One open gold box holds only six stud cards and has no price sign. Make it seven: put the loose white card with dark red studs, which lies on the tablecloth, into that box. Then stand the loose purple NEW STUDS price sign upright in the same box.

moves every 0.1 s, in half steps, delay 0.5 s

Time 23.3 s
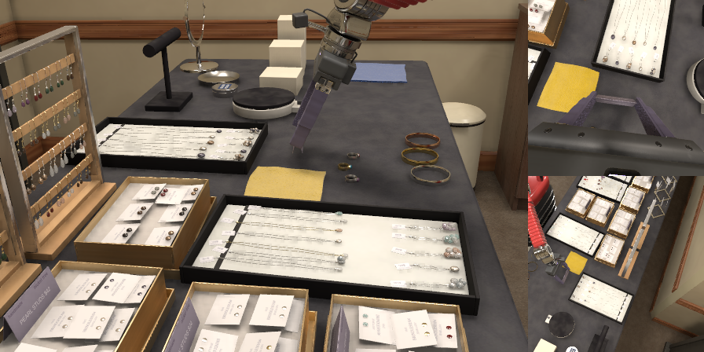C525 R511600508460591504509500600090

R499496496
R486494481
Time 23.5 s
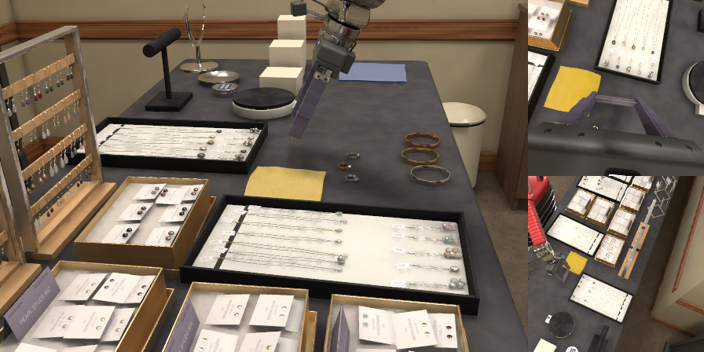C525 R510596507460591504509500600090

R472488463
R457484442500502500500
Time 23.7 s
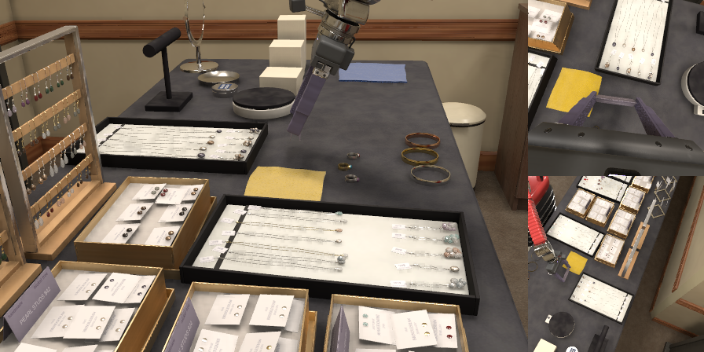C525 R510595507460591504509500600090

R447480430
R437480417500502500500
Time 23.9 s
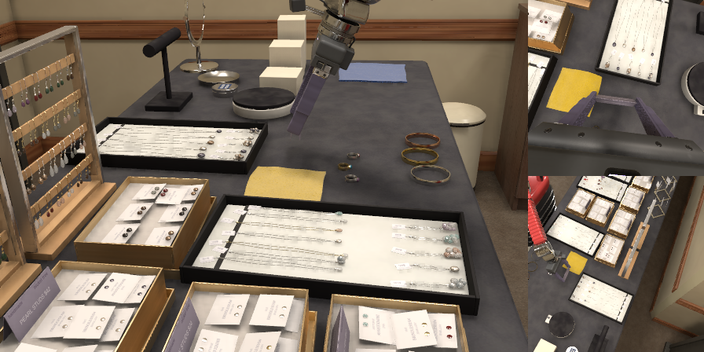C525 R510595507460591504509500600090

R435482411
R432486408500502500500
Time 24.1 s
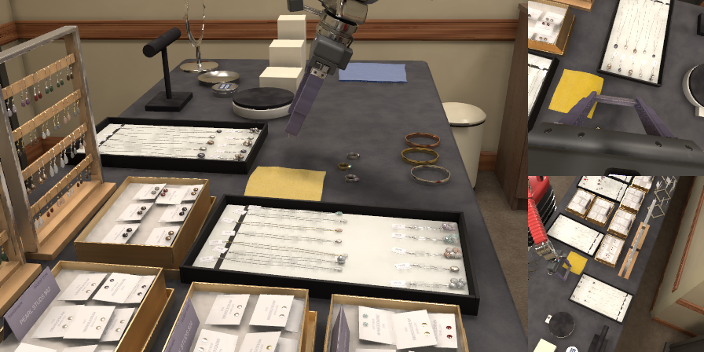C525 R508594504460591504509500600090

R433488410
R432490408500502500500
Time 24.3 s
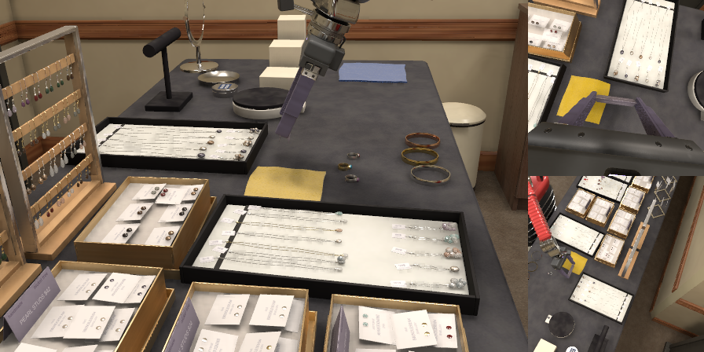C525 R503593498460591504509500600090

R432494408
R432496408498502501500
